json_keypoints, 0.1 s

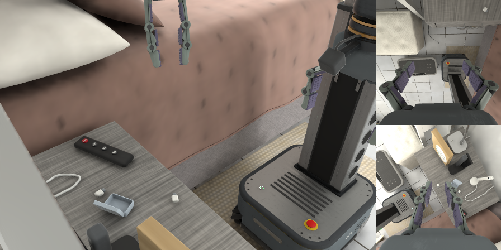R 666 13 1040, 23 41 -88, 87 -50 0, 32. L 508 249 957, 8 0 -100, 0 -100 0, 106. Camera 980 445 1301, -50 -62 -61, -77 63 -1
{"right": {"points": [637.7, -35.3, 1146.1, 643.1, 26.5, 1040.1, 688.2, 0.4, 1040.0]}, "left": {"points": [497.8, 249.3, 1076.9, 507.9, 186.2, 957.4, 508.1, 312.2, 957.3]}}

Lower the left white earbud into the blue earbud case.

{"right": {"points": [638.6, -35.3, 1117.9, 643.9, 26.5, 1011.9, 689.1, 0.3, 1011.8]}, "left": {"points": [498.4, 249.2, 1047.8, 508.5, 186.1, 928.3, 508.6, 312.1, 928.1]}}
